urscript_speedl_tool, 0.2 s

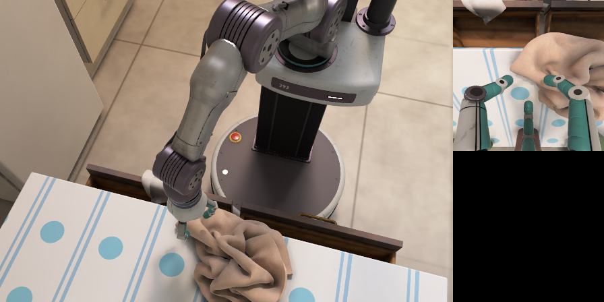R -81 813 288, -1 100 -1, 71 0 -71, 50, tips 0 -32 123, 28 16 123, -28 16 123. Camera 1639, -1 88 48, 100 1 0

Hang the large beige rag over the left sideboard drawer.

speedl(in_tool([0.002, 0.000, 0.032, 0.00, 0.00, 0.00]), a=5)
rq_move(146)
set_thumb([0.000, 0.000, 0.000])
set_index([0.000, 0.000, 0.000])
set_middle([0.000, 0.000, 0.000])
